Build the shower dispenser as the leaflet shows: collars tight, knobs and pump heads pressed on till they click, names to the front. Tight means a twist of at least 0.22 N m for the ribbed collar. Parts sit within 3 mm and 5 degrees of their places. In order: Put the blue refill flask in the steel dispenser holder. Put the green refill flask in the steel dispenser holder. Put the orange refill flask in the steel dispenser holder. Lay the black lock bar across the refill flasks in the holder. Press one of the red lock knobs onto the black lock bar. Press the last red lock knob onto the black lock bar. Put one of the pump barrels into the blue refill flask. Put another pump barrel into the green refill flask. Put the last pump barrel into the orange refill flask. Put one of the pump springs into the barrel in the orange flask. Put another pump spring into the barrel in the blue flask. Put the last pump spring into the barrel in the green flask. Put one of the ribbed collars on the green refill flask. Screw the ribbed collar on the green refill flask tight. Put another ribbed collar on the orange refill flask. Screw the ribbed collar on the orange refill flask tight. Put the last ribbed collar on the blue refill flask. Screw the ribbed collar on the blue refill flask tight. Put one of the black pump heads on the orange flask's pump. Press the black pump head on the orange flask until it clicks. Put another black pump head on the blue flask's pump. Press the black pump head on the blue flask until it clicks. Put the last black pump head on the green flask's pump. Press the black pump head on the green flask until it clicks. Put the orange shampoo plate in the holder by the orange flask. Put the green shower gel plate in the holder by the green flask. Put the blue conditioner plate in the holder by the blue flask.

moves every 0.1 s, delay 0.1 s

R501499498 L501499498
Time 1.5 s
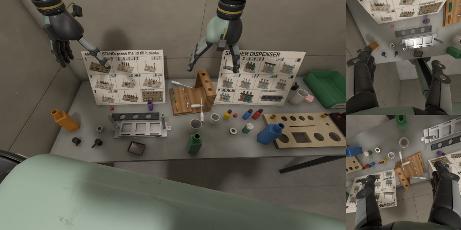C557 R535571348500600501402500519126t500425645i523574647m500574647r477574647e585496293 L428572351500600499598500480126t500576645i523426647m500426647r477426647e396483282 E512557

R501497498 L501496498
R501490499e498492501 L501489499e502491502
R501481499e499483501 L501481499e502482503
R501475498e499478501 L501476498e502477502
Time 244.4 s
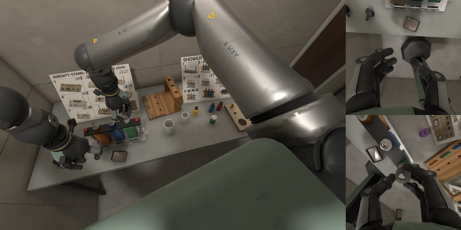C554 R444629344498600499526501596031t500474644i523508647m500523646r477505646e514526337 L428621289500600500597500522030t500525645i523470647m500478647r477470646e375519248 E474555

R502511503487500504500
R502509501492501502500
R502505499
R501503498
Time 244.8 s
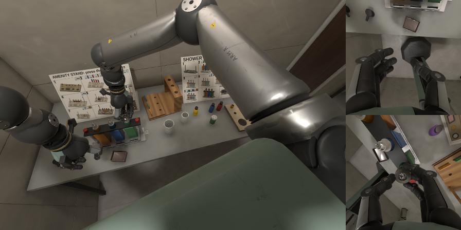C555 R444633344494599484526517595031t500474644i523508647m500523646r477505646e516531339 L428621288500600500597500522030t500525645i523470647m500478647r477470646e375519247 E474555

R501502498
R501502497
R501501497
R501501496501500500500
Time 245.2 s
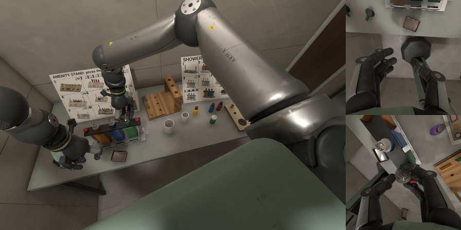C554 R444635344494599485527516595031t500474644i523508647m500523646r477505646e516532339 L428621289500600500597500522030t500525645i523470647m500478647r477470646e375519248 E474555

R500500496503500500500
R501500497507500498500
R501501498511500497500
R501501499512500497500
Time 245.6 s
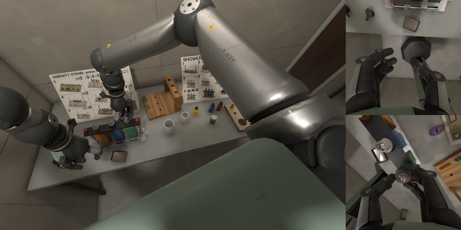C554 R443635343496600492527509596031t500474644i523508647m500523646r477505646e514531338 L428621288500600500597500522030t500525645i523470647m500478647r477470646e375519248 E474555

R501502500511499497500
R502503500507499498500
R502504500
R502503500
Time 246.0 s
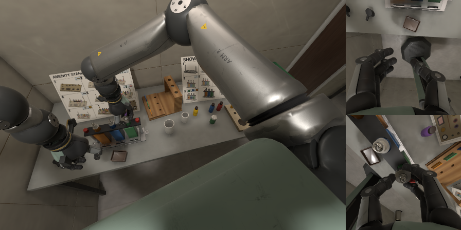C554 R444637344499600505526495596031t500474644i523508647m500523646r477505646e511530336 L428621289500600500597500522030t500525645i523470647m500478647r477470646e375519248 E474555

hold
hold
hold
R500501499499523500500t500505499i500496498m500496499
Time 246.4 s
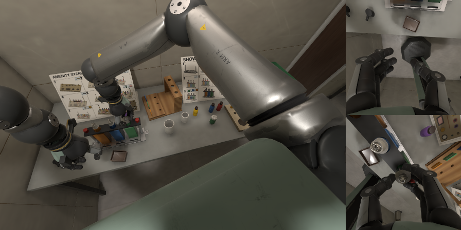C554 R444637344499600505526495596031t500474644i523508647m500523646r477505646e510530336 L428621289500600500597500522030t500525645i523470647m500478647r477470646e375519248 E474555

R500502499498545500500t500499500i500499500m500499500
R500502499498552501500i500501500m500501500
R500502499499553501500i500501500r500501500
R500502500499553501500t500499500m500501500r500502500
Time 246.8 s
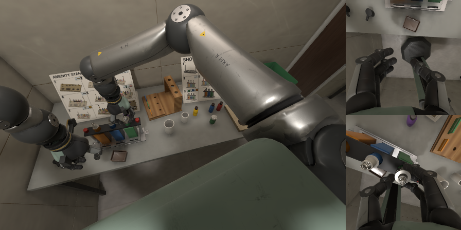C554 R443638344501600502584498555035t500473645i523508647m500525646r477506645e511537338 L427621289500600500597500522030t500525645i523470647m500478647r477470646e375519248 E474555

R500501500499554501500i500502500m500501500r500502500e502514503
R500501500499554501500t500499500i500503500m500502500r500502500e502506502
R501500500500554501500t500499500r500501500e501503501
R502500500501553500500i500504501e498502499
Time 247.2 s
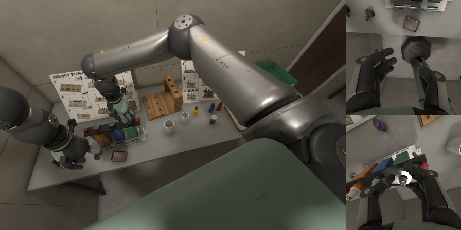C554 R443638344500600500597500476037t500472645i523510647m500527646r477509646e512540339 L428621289500600500597500522030t500525645i523470647m500478647r477470646e375519248 E474555

R502499500500553500500i500502501m500499500e499499499
R501498500500552500500m500498500
R502498500500553500500t500501500i500499500m500497500e498501499
R502499499500554500500m500497500e498499499
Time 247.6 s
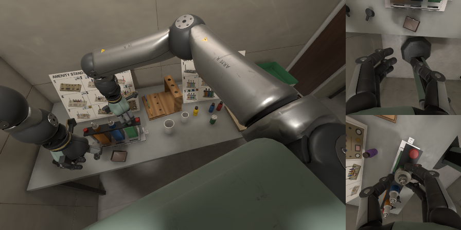C554 R443638344500600500551500414036t500471645i523512648m500525646r477509646e512540339 L428621289500600500597500522030t500525645i523470647m500478647r477470646e375518248 E474555

R502499500501554500500m500497500r500499500e498500499
R502500499500553500500t500502500e498502499
R502499499500553500500e500501500
R502499500500553500500m500497500e497499498
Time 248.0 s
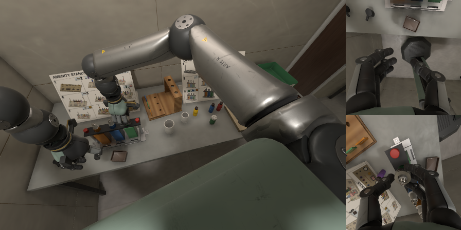C554 R443638344500600500473500404035t500472645i523511647m500524647r477509646e512540339 L428621289500600500597500522030t500525645i523470647m500478647r477470646e375519248 E474555

R502499499500553500500m500497499e498501499
R502499499501553500500t500502499r500498499e499502500
R502500499500554500500t500503499m500497499e498501499
R502499499500553500500m500496499e498503499
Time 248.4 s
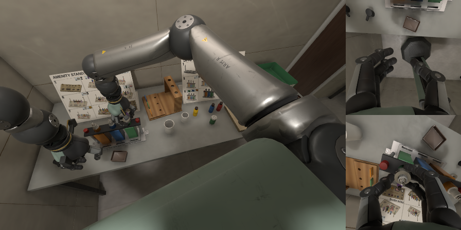C554 R443639344500600500412500452034t500472645i523511647m500524646r477509646e512540339 L428622288500600500597500522030t500525645i523470647m500478647r477470646e375519248 E474555

R502499499500553500500e500500500
R502499499500553500500e500500500
R502499499501553500500e498502499
R501499498501553500500t500504500m500495499e498501499
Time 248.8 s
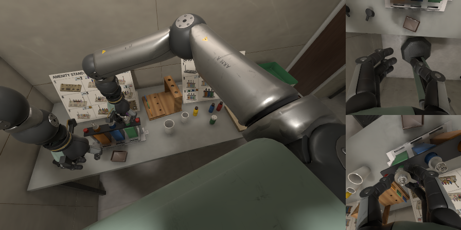C554 R443638344500600500405500530034t500472644i523511647m500524646r477508646e513540339 L428621288500600500597500522030t500525645i523470647m500478647r477470646e375519248 E474555

R501499498500553500500e498502499
R501499499500553500500t500504499
R501499499500550500500
R501499499500531500500m500494499
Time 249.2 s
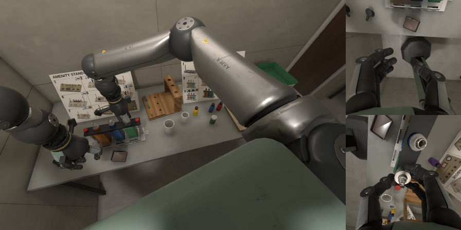C554 R443638343500600500454500589034t500472645i523511647m500524646r477508646e513543339 L428621289500600500597500522030t500525645i523470647m500478647r477470646e375519248 E474555

Rm500494498
hold
Rm500494498
Rt500505498m500494498
hold
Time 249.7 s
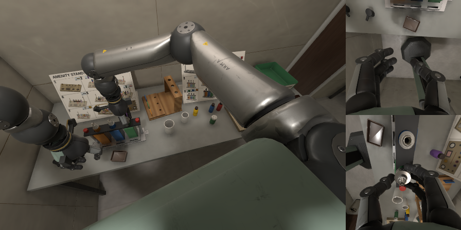C554 R443638343500600500462500593033t500472644i523511647m500523646r477508646e513544339 L428621288500600500597500522030t500525645i523470647m500478647r477470646e375519248 E474555

Rt500501499i500505499m500498499r500504500
Rt500495499i500511498m500503499r500514500
Rt500494500i500517498m500504499r500518500
Rt500493500i500515500m500505500r500519501
Rt500496501i500510501m500505501r500511501
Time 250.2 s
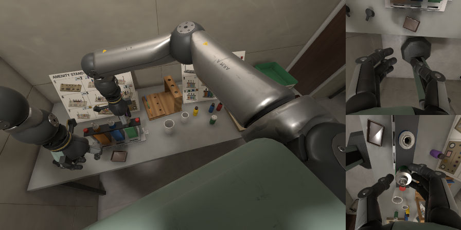C554 R443638343500600500462500593042t500467644i523525646m500527645r477524646e513544339 L428621289500600500597500522030t500525645i523470647m500478647r477470646e375519248 E474555

Rt500498501m500503501
Rt500500501m500501501
R502499500500497500500t500502500e497496498
R502497500500478500500t500503500e497492498
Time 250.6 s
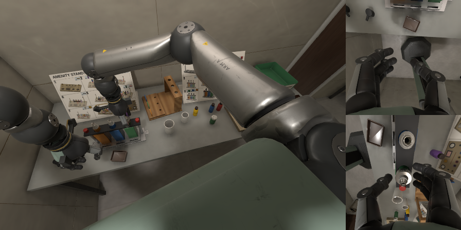C554 R443638343500600500461500592046t500466645i523529646m500530647r477529646e513543339 L428621288500600500597500522030t500525645i523470647m500478647r477470646e375519248 E474555

R502495499500457501500t500503500
R502497499500447501500e497486497
R502498500500445500500
R502498500500445500500
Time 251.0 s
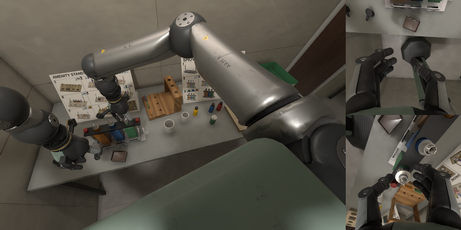C554 R443637344500600500409500542044t500468645i523529646m500530647r477529646e512537338 L428621288500600500597500522030t500525645i523470647m500478647r477470646e375519248 E474555

R502499500499446500500e494485494
R502500500499446500500
R502499500500446500500
R501499500500446501500e493484492
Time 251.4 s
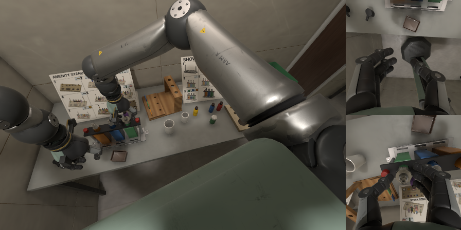C554 R443637344500600500408500462043t500469645i523529646m500530647r477529646e510531336 L428621289500600500597500522030t500525645i523470647m500478647r477470646e375519248 E474555

R501499500499446501500
R502499500500446500500e495493495
R501499500500445500500e497500498
R501499500500445500500e498501499
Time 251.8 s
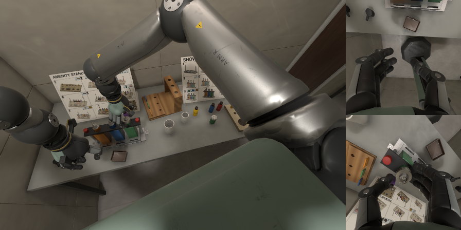C554 R443637344500600500465500406043t500469645i523529646m500530647r477529646e508526334 L428621289500600500597500522030t500525645i523470647m500478647r477470646e375519248 E474555

R501499500499445500500e498501499
R501499499499446501500e499502500
R501499499500446501500e499503500
R501499499500445501500e498501499
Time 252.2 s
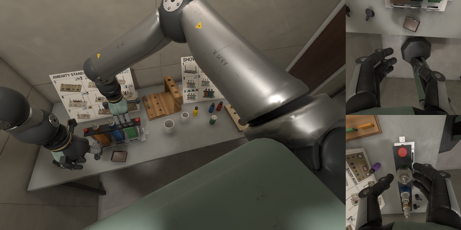C554 R443637344500600500546500411043t500469645i523529646m500530647r477529646e508526333 L428621289500600500597500522030t500525645i523470647m500478647r477470646e375519248 E474555

R501499499500446500500e496501498
R501499499500445500500e498504500
R501499499500445500500e499503500
R501499499500446501500e498500499
